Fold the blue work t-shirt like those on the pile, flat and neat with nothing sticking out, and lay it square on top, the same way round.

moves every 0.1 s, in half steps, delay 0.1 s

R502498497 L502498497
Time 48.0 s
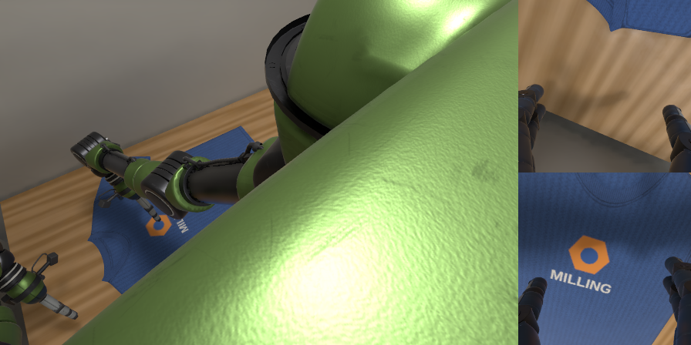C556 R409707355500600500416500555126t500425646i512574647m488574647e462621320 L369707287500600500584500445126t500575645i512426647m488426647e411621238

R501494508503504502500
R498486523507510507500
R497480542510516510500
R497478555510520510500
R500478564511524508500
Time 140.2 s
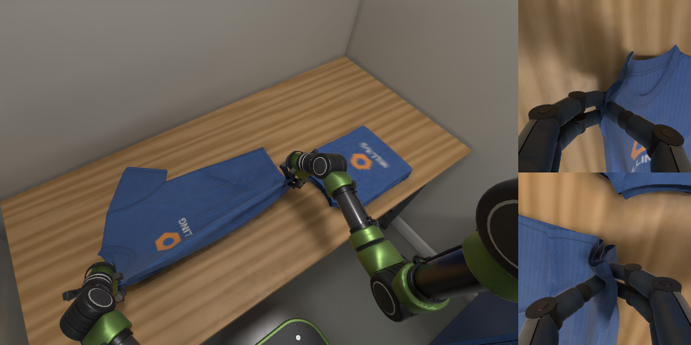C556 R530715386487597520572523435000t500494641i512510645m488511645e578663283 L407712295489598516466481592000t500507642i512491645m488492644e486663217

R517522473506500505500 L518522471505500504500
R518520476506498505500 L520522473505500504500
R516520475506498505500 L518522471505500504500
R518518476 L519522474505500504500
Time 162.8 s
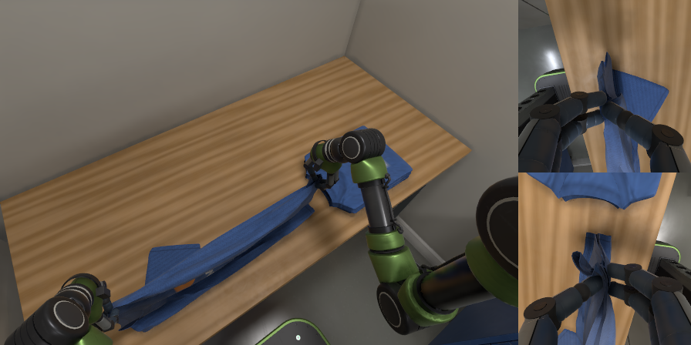C556 R545682364500600501574500432001t500491642i512510644m488509644e580663277 L421676274500600500467500594000t500506641i512493643m488494643e489663216

R502496497
L501498498
R501498498
hold
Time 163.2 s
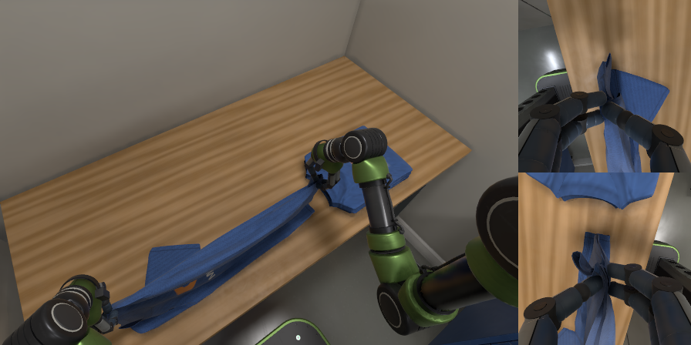C556 R546681364500600500574500433001t500491642i512510644m488509644e580663277 L421675273500600500467500594000t500506641i512493643m488494643e489663215

hold
hold
hold
hold
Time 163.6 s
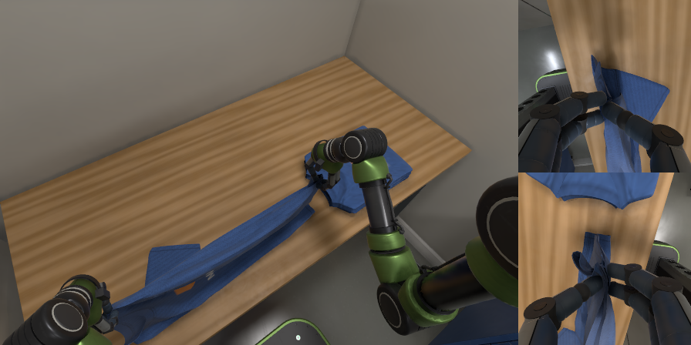C556 R546681364500600500574500433001t500491642i512510644m488509644e580663277 L421675273500600500467500594000t500506641i512493643m488494643e489663215

hold
hold
hold
hold
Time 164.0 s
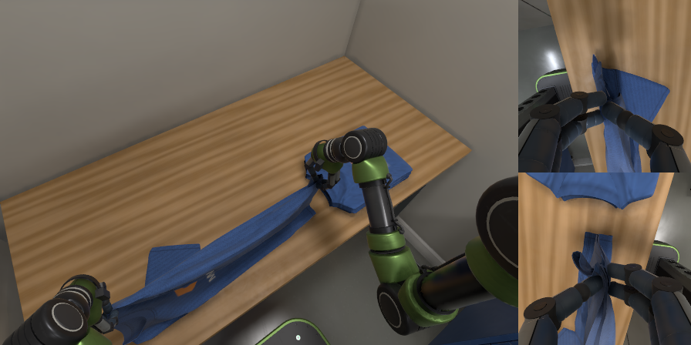C556 R546681364500600500574500433001t500491642i512510644m488509644e580663277 L421675273500600500467500594000t500506641i512493643m488494643e489663215

hold
hold
hold
R500502500498498499500 L498500503
R498504503 L494500508
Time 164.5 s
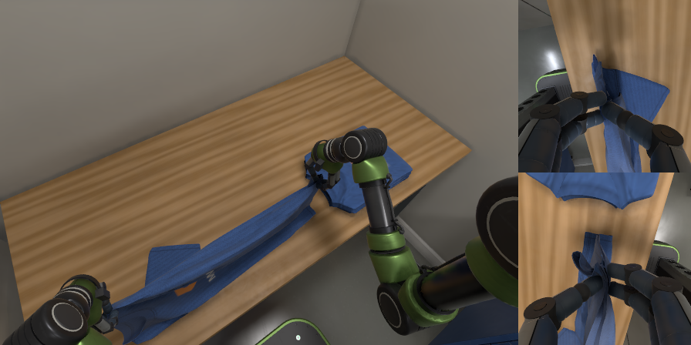C556 R546681364500600500574500433001t500491642i512510644m488509644e580663277 L421675273500600500467500594000t500506641i512493643m488494643e489663215

R495506506 L491502513
R494506508498498499500 L489504515
R494506508496498499500 L489504515
R494508508 L489506515
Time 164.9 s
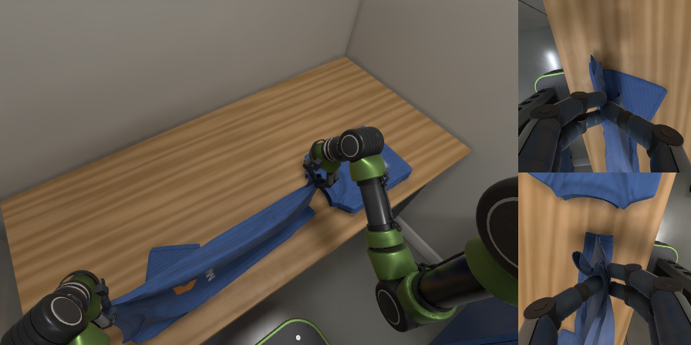C556 R545683365501600499575499433001t500491642i512510644m488509644e579663278 L419676276500600500467500594000t500506641i512493643m488494643e487663217

R494510508494500498500 L490506517
R493512510495500496500 L489508519500500500500
R492512511495498496500 L489508519
R493514512495498496500 L487510518
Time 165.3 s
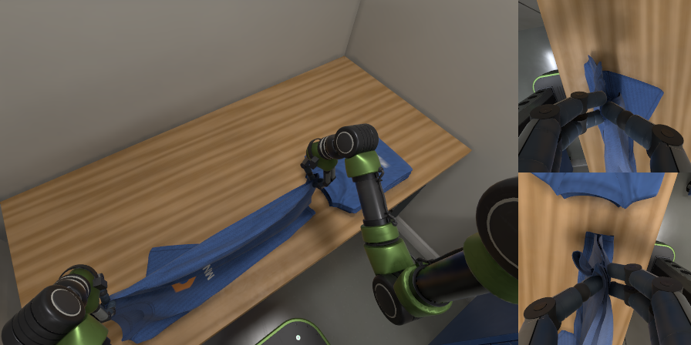C556 R543684367502600496575495434001t500491642i512510644m488509644e579663281 L417677279500600500467500594000t500506641i512493643m488494643e485663218

R493516512494498495500 L486512519
R492516514494500495500 L486514519498500499500
R489516515494500495500 L485516521
R489518515494500495500 L486518519497500498500
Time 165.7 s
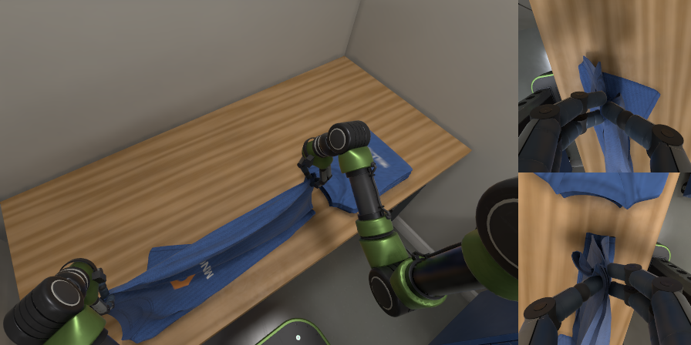C556 R542687369505600492575491435001t500491642i512510644m488509644e577663285 L415679282501600499467501594000t500506641i512493643m488494643e483663220

R489518515494498495500 L485520521
R491520513492498494500 L488522521497500498500
R489520515492498494500 L486522522497500498500
R489522515492500494500 L485522521497500498500
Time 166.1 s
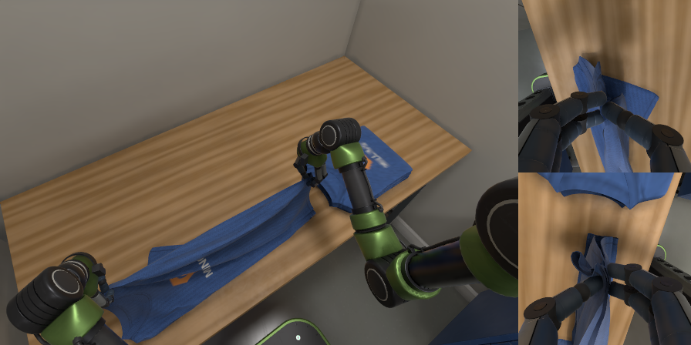C556 R540691372508599488575486436001t500491642i512510644m488509644e576662289 L412683286502600497467503594000t500506641i512493643m488494643e480662222

R491522516492500494500 L485524521497500498500
R491522516492500494500 L486528519495500496500
R489522515489500495500 L486528519495500496500
R489524515489500495500 L486528519495500496500
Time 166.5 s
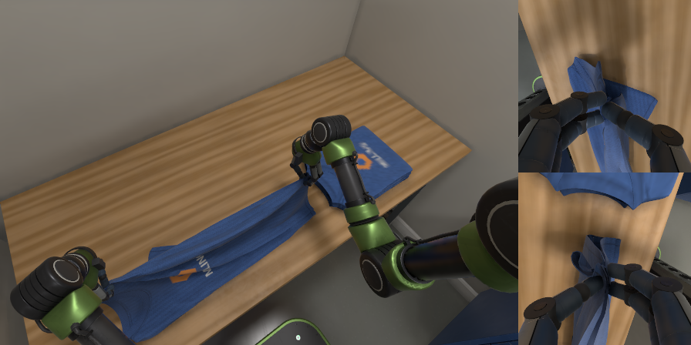C556 R538695374512598483575480437001t500491642i512510644m488509644e574661294 L409687290504600494467507594000t500506641i512493643m488494643e477662225

R489524515490500493500 L487528518495502496500
R491522516492498494500 L489528519495502496500
R489522515492498494500 L490528517
R491522513492500494500 L488526516497500498500
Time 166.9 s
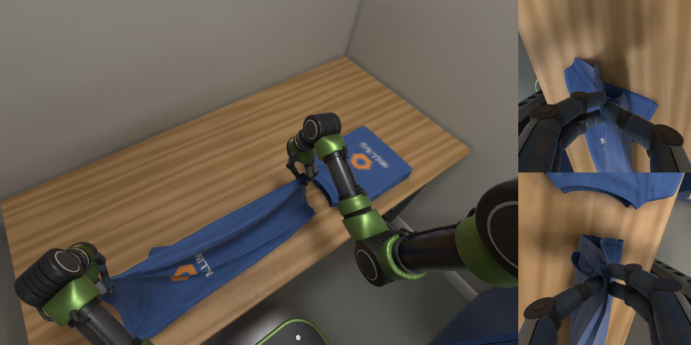C556 R536699377516596477574473438001t500491642i512510645m488509644e571660299 L407692293506599491468510594000t500506641i512493643m488494643e473661228

R491522513492500494500 L489526515497500498500
R492518511492500494500 L491524513495500496500
R494512508 L494516508
L496506505
